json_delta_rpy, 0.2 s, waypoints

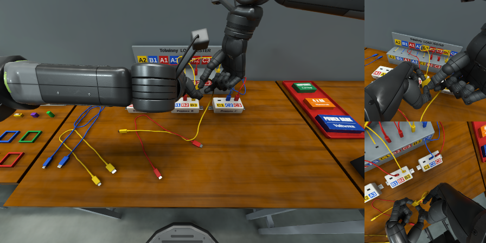R 525 -67 192, -31 64 -70, 29 -64 -71, 7, tips 15 30 124, 16 62 125, 6 43 74, -10 40 66, -21 39 60. L 540 -46 165, 30 -64 -71, -91 -42 0, 5, tips 18 -32 106, 18 -60 108, 7 -45 63, -10 -43 56, -22 -42 51. Base. Head 0 36. Camera 201 -1 424, 65 0 -76, 0 -100 0

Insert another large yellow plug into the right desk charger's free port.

{"right": {"position": {"x": 13.2, "y": 10.0, "z": -5.9}, "rotation": {"roll": -0.4, "pitch": 0.7, "yaw": -0.2}, "grip": 0.05, "thumb": {"thumb_x": 0.0, "thumb_y": 3.7, "thumb_z": -0.4}, "index": {"index_x": -0.1, "index_y": -4.0, "index_z": -1.4}, "middle": {"middle_x": 0.0, "middle_y": 0.1, "middle_z": -1.4}, "ring": {"ring_x": 0.6, "ring_y": 0.0, "ring_z": -0.9}, "little": {"little_x": 0.0, "little_y": 0.0, "little_z": -1.4}}, "left": {"position": {"x": 0.2, "y": 0.2, "z": -0.1}, "grip": 0.00, "thumb": {"thumb_x": 0.1, "thumb_y": -6.6, "thumb_z": -3.1}, "index": {"index_x": 2.0, "index_y": 8.9, "index_z": -4.9}, "middle": {"middle_x": 0.0, "middle_y": 0.2, "middle_z": 0.4}, "ring": {"ring_x": -0.1, "ring_y": -0.3, "ring_z": -0.2}, "little": {"little_x": 0.4, "little_y": 0.0, "little_z": 0.0}}, "base": {"forward": 0.1, "left": -0.1, "turn_left": 0.0}, "head": {"pan": -0.2, "tilt": 0.0}}
